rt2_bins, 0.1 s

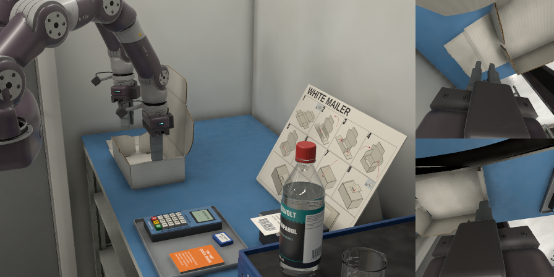R 447 65 867, 0 -1 -100, 0 -100 1, 0. L 432 351 871, 1 -6 -100, -61 -79 4, 18. Base. Camera 71 -1364 1494, 32 87 -37, 94 -35 -1

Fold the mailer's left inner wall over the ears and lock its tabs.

0 128 128 128 128 128 128 255 130 139 121 126 128 160 207 128 128 128
